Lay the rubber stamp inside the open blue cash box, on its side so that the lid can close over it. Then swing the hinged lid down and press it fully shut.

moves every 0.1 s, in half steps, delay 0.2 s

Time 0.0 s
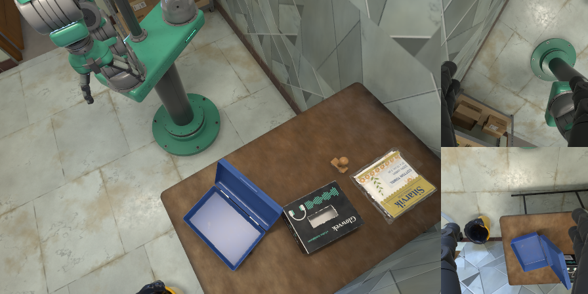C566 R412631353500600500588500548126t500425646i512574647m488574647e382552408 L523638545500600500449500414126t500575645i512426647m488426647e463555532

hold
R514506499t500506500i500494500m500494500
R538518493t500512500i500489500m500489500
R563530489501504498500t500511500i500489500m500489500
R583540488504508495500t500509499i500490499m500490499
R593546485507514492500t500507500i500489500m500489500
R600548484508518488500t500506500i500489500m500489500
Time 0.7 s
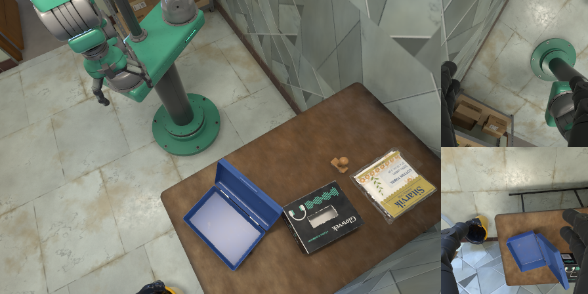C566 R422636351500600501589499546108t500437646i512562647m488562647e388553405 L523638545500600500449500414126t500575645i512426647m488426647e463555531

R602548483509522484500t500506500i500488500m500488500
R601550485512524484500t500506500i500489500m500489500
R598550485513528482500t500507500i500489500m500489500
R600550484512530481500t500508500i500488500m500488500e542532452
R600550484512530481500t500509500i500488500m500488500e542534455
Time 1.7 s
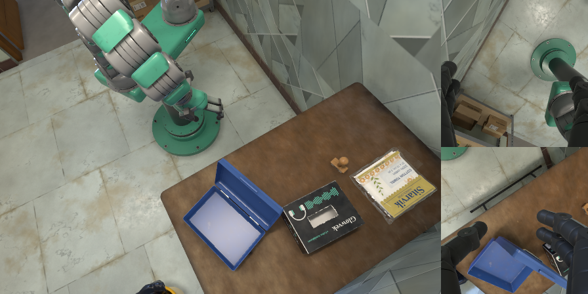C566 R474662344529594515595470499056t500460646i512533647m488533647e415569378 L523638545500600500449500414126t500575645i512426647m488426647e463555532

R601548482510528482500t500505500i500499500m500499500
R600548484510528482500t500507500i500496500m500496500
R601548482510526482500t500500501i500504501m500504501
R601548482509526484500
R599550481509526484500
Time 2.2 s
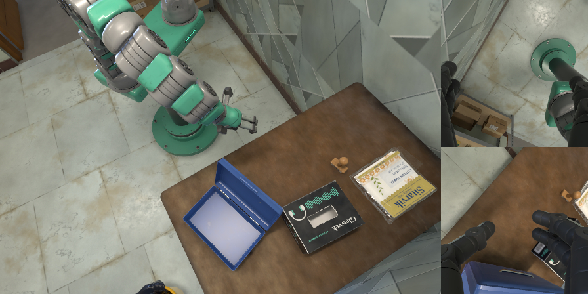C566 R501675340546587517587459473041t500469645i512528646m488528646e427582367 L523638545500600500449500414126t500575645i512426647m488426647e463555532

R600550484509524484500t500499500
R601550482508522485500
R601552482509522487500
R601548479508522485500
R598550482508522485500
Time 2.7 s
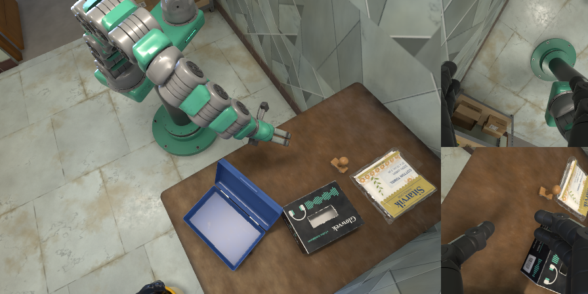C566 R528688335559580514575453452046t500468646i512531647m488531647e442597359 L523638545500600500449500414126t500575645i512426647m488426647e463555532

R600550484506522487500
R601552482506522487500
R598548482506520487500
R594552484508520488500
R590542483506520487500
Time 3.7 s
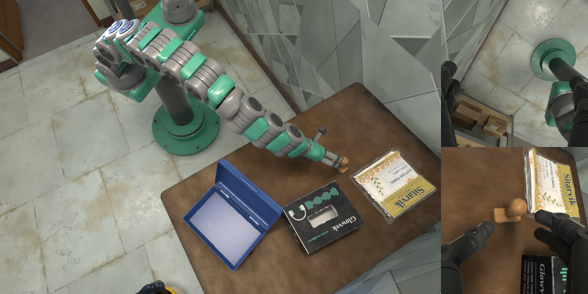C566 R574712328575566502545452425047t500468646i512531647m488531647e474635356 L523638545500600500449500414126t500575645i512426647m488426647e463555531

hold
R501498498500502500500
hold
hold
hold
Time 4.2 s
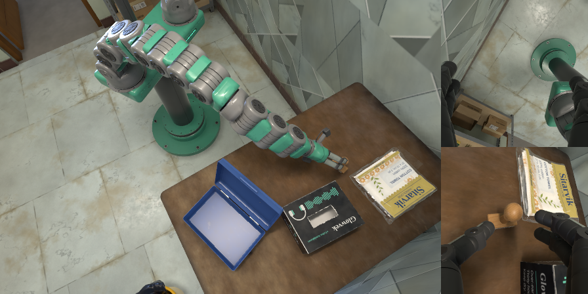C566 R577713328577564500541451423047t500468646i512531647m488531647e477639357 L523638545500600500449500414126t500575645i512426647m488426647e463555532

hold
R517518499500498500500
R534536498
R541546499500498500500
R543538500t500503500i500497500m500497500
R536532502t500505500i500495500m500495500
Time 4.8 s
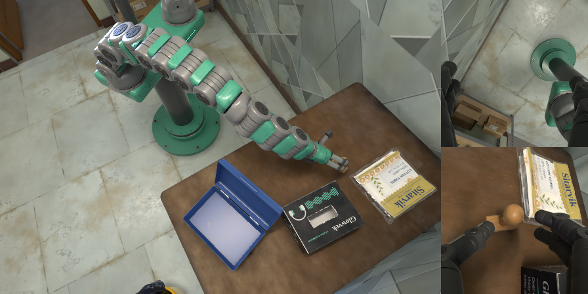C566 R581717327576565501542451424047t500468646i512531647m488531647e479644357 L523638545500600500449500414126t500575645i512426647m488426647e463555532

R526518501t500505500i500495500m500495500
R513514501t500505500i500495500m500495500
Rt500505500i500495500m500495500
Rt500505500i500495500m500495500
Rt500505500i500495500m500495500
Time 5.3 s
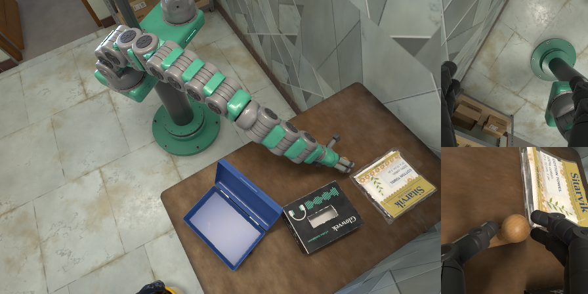C566 R588725328576565501543451424036t500473646i512526647m488526647e485656357 L523638545500600500449500414126t500575645i512426647m488426647e463555532

Rt500505500i500495500m500495500
Rt500505500i500495500m500495500
Rt500502500i500499500m500499500
Rt500507497i500495498m500495498
Rt500513495i500491497m500490497
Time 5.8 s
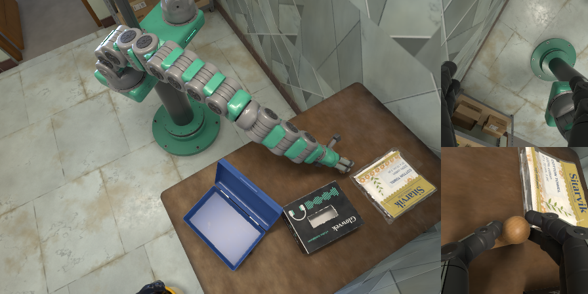C566 R589724327577564501542451424024t500479646i512520647m488521647e485656357 L523638545500600500449500414126t500575645i512426647m488426647e463555531

Rt500516493i500488495m500487495
R498496499t500515494i500489496
R497476500495496503500i500491497m500488496
R494450500489494504500t500511496i500492498
R489422498483492507500
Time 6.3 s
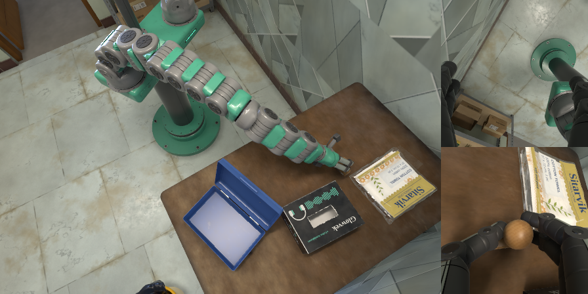C566 R588724327576565501543451424015t500484644i512515645m488517646e485656357 L523638545500600500449500414126t500575645i512426647m488426647e463555532

R478406491481492510500
R469396486477490511500
R462394483477490511500
R455402479477488514500
R449404471475488513500
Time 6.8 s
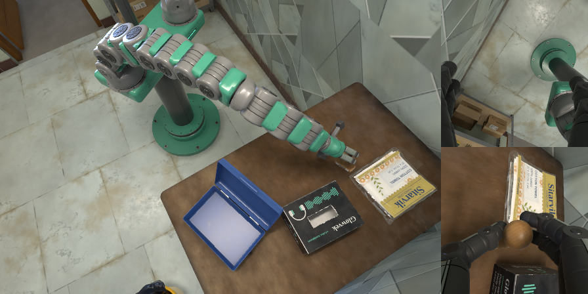C566 R583701325572569495552442437014t500484644i512514645m488517646e482638360 L523638545500600500449500414126t500575645i512426647m488426647e463555531

R442412460475488513500
R438416459475488513500
R432422453475488513500
R429430448473488513500
R424436441473488513500
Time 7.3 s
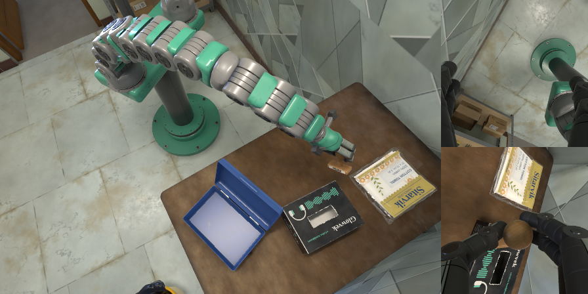C566 R568677316565575486564436457014t500484644i512514645m488517646e472616360 L523638545500600500449500414126t500575645i512426647m488426647e463555532

R421448441473488513500
R415462439473488513500
R412470436471488515500
R411482435471488515500
R409490434471488515500
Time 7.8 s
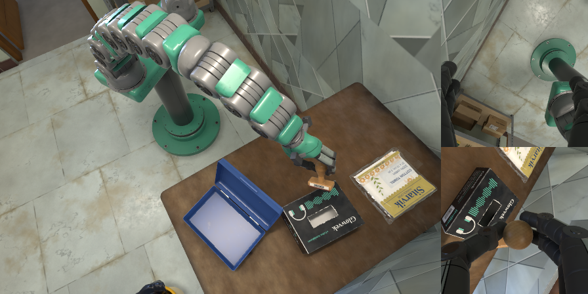C566 R547663300559577473575436481014t500484644i512514645m488517646e459602358 L523638545500600500449500414126t500575645i512426647m488426647e463555532

R408504435471488515500m500487496
R409516436471486515500
R411530438471486515500
R413540442473488513500
R416550445473490513500
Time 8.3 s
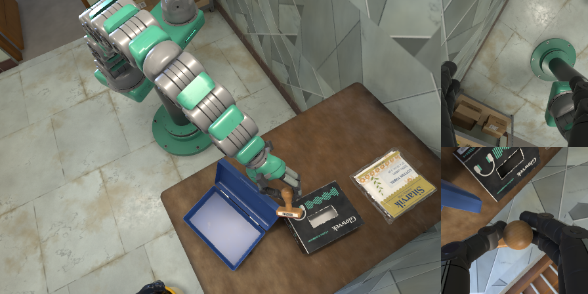C566 R523664283553575460583445507014t500484644i512514645m488517646e444595355 L523638545500600500449500414126t500575645i512426647m488426647e463555532

R420560448473490513500
R424574457474488514500
R430580462473488513500
R436590470473490513500
R440594474475490513500
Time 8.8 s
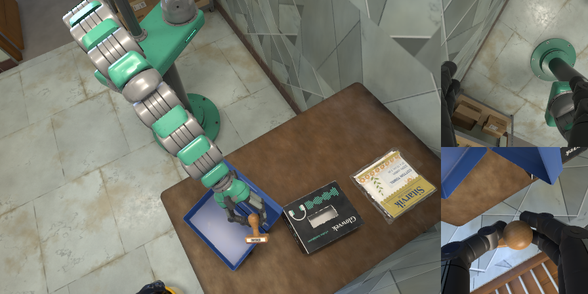C566 R501679269550569448587459528014t500484644i512514645m488517646e432599348 L523638545500600500449500414126t500575645i512426647m488426647e463555532

R448600484477490511500
R457598489478490510500
R466592497481492510500e500560479
R474578499482494508500e506556484
R485566502488496505500e511548488
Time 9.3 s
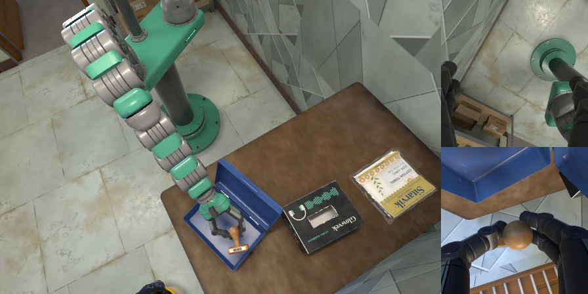C566 R488704264549562438586476544014t500484644i512514645m488517646e427613341 L523638545500600500449500414126t500575645i512426647m488426647e463555532

R493552502493496502500e511538491
R497528500e507522495
R497510500e501506498
Re500498500
hold
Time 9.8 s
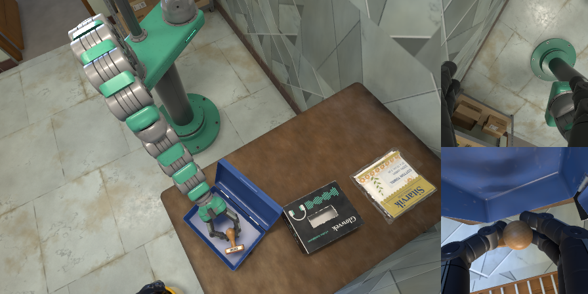C566 R485717264549558435585482549014t500484644i512514645m488517646e428625337 L523638545500600500449500414126t500575645i512426647m488426647e463555532

R500502500500500503500
R497514500503500508500
R493528502509498514500t500511496i500494498m500487494
R493542499512496516500
R494552498510496516500
R497554500506498511500
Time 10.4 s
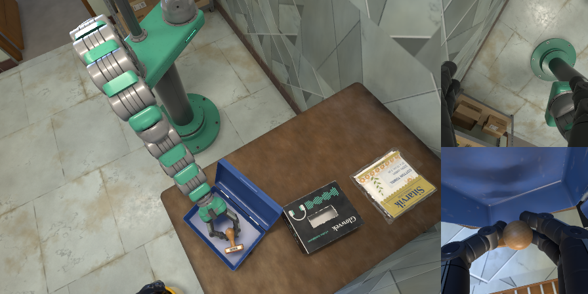C566 R484721264546563438586485549014t500484644i512514645m488517646e430625337 L523638545500600500449500414126t500575645i512426647m488426647e463555532

R499550502
R499536502
R500522500
R500510500
hold
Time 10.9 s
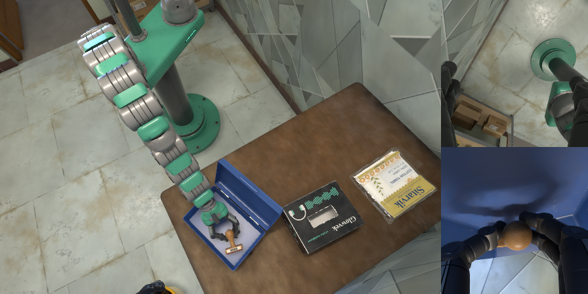C566 R483733264542570442586489550014t500484644i512513645m488517645e433633334 L523638545500600500449500414126t500575645i512426647m488426647e463555532

hold
hold
Rt500508497i500493498m500495499
Rt500501500i500496499m500502502
Rt500489503i500506501m500512504
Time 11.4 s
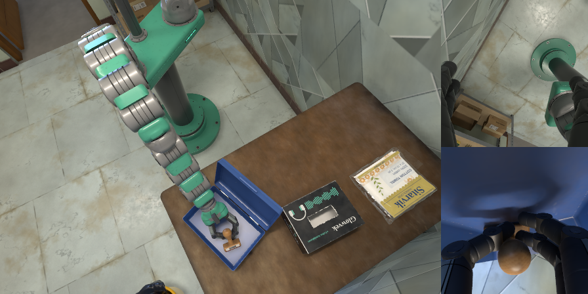C566 R483734264543569442586489550000t500493641i512512644m488506641e433633334 L523638545500600500449500414126t500575645i512426647m488426647e463555532

R498504499t500477505i500517502m500522504
Rt500474504i500520503m500523503
Ri500522503
Ri500519503
Ri500516501 L500500500
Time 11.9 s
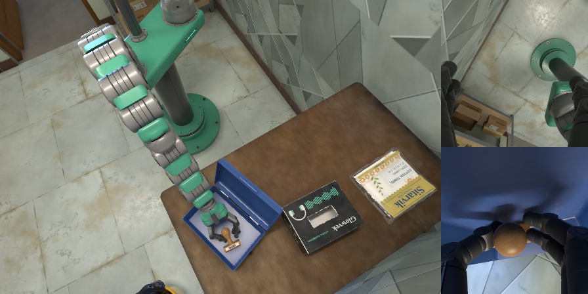C566 R483734264542569442586489549030t500475645i512521644m488525646e433633334 L523638545500600500449500414126t500575645i512426647m488426647e463555531

Ri500512501m500502500
Rt500499500
Ri500498500
R500500500t500501500i500500499m500499500 L500500500
Rt500506499i500495499m500496499
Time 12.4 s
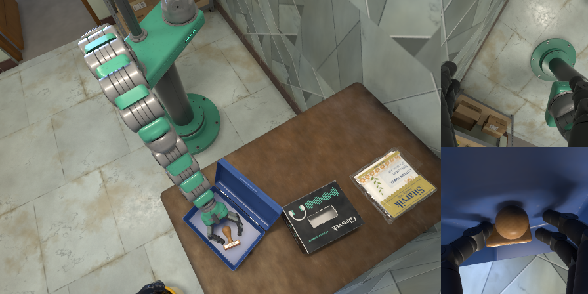C566 R483734264542569442586489550054t500466645i512541647m488533646e434633334 L523638545500600500449500414126t500575645i512426647m488426647e463555531

R500498500t500511498i500492499m500492499
Rt500511498i500491500m500492499
R499488504t500506499m500495500
R495472509t500496501i500499501m500503501
R491450513502498501500t500488502i500503501m500509501
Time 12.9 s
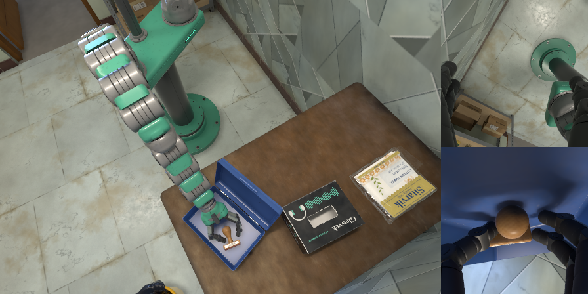C566 R483734264542569442586489550038t500475644i512534646m488526645e434633334 L523638545500600500449500414126t500575645i512426647m488426647e463555532

R488430519502496504500t500487502i500505500m500510501
R490414523505496507500
R494400524506494508500i500502500m500504500
R501390523508492509500
R507390522511490512500
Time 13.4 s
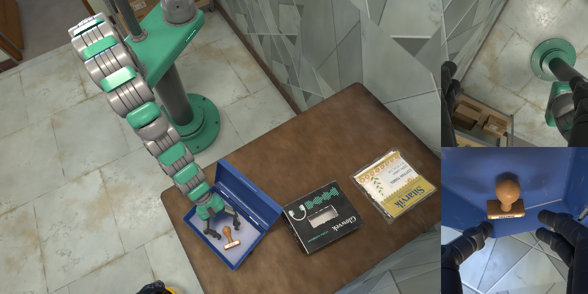C566 R481720268542571443585491551053t500465646i512535646m488534647e429620339 L523638545500600500449500414126t500575645i512426647m488426647e463555531

R517392526512488516500
R523398528515486519500e503432527
R532396533516482522500
R540402546517480523500
R546420557519480524500
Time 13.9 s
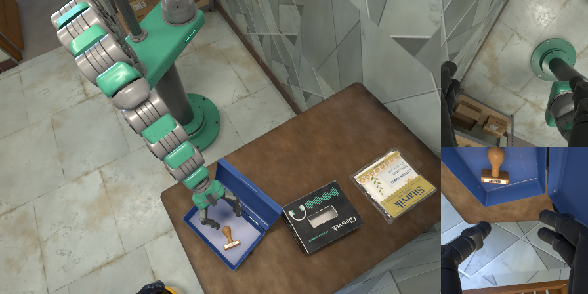C566 R483692275538580454581496558056t500463646i512536647m488536646e424599347 L523638545500600500449500414126t500575645i512426647m488426647e463555531

R555444564517482523500
R557474566514484520500
R554502563511490515500
R546518551506494508500
R534526540505496504500
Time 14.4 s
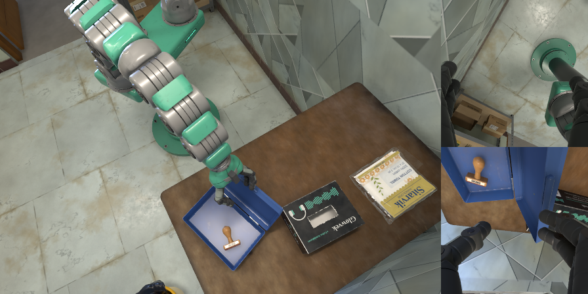C566 R495675290527592471571501571056t500463646i512536647m488536646e436591354 L523638545500600500449500414126t500575645i512426647m488426647e463555531

R522520527
R509512514502498501500
hold
hold
hold
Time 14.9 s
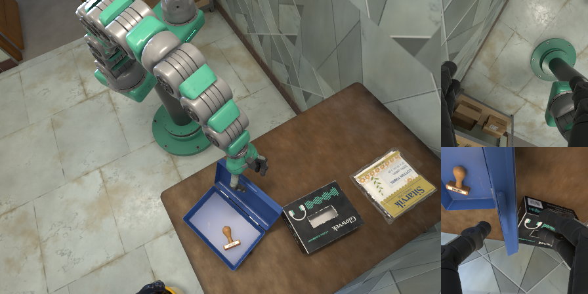C566 R503679300524594475568502573056t500463646i512536647m488536646e443593358 L523638545500600500449500414126t500575645i512426647m488426647e463555531

R497520495501502498500
R492538491503502497500
R486550485505502497500
R483544480507504495500
R478528470508506494500
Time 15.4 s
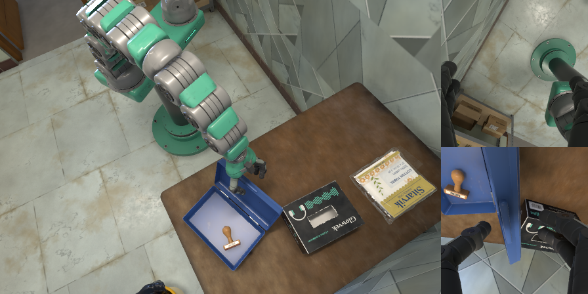C566 R502684298525594477569500573056t500463646i512536647m488536646e443595356 L523638545500600500449500414126t500575645i512426647m488426647e463555532

R471508464509506489500
R466496457515508486500
R460496452520512483500
R459502450523514483500m500497500
R457508446521514482500
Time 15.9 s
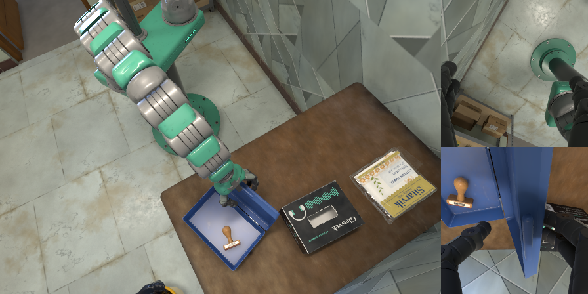C566 R495689290532594485572486568057t500463646i512536647m488538647e435600346 L523638545500600500449500414126t500575645i512426647m488426647e463555532

R458516447523514480500m500497500
R460518449523514480500m500497500
R462522453523514483500
R463530454523514483500m500499500
R463536457524514481500m500501500
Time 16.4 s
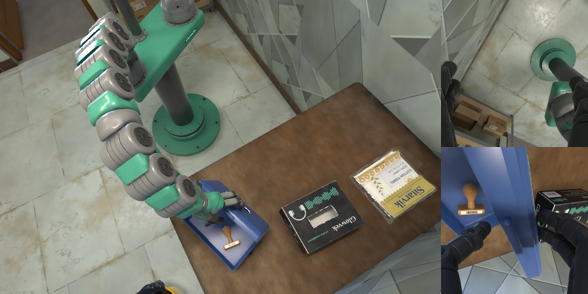C566 R484692277547588499575461553055t500463646i512536647m488535647e423611331 L523638545500600500449500414126t500575645i512426647m488426647e463555532

R465540456523514480500
R471542461521514482500
R472546468520512483500
R478540470517512483500
R480544477519510485500
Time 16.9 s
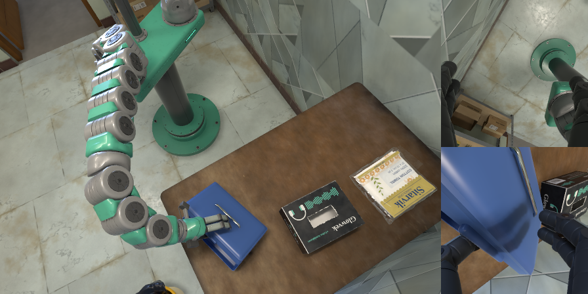C566 R476701266561579510573439533056t500462646i512536647m488536647e416631319 L523638545500600500449500414126t500575645i512426647m488426647e463555532

R483540480518510486500
R486538482513510488500
R488534484511508491500
R486534485507504495500t500502499
R482524481
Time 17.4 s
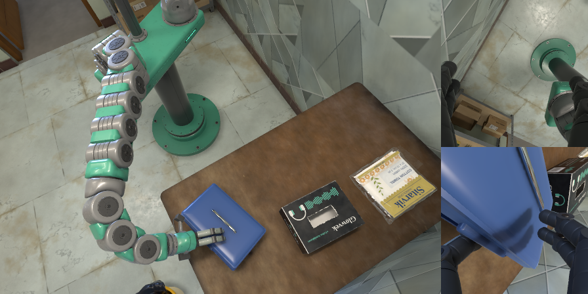C566 R472712260571568515566427517057t500462646i512536647m488536647e409648310 L523638545500600500449500414126t500575645i512426647m488426647e463555532

R480514480
R480512480
R483512483
R486516485
R491520489
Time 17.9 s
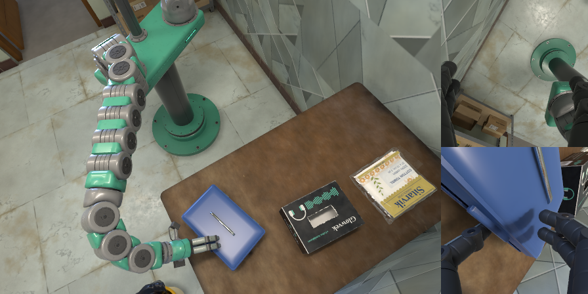C566 R467717255572567516566426514054t500465645i512536647m488536647e405657305 L523638545500600500449500414126t500575645i512426647m488426647e463555532

R497524495t500500501
R498526499
R500524500
R500522500
R500520500
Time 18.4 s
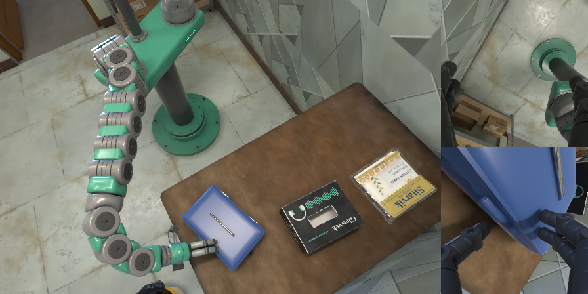C566 R465723254572567516566426514056t500463646i512536647m488536647e403662303 L523638545500600500449500414126t500575645i512426647m488426647e463555532

R502524501i500497500
Ri500495500m500495500
Ri500492500m500492500
R506516502i500489501m500490501
Ri500488501m500488501
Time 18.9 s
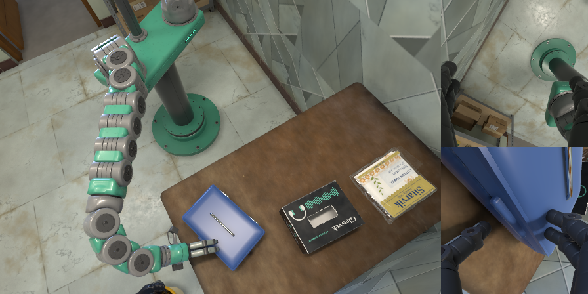C566 R465725253574566516564425514063t500463646i512543646m488543646e402665303 L523638545500600500449500414126t500575645i512426647m488426647e463555531

R504510501t500494500i500493501m500493501
R499488502t500493500i500494501m500494501
R490460499i500494500e494452500
R480428496m500496500e480426496
R470410492i500503500m500503500e466416494
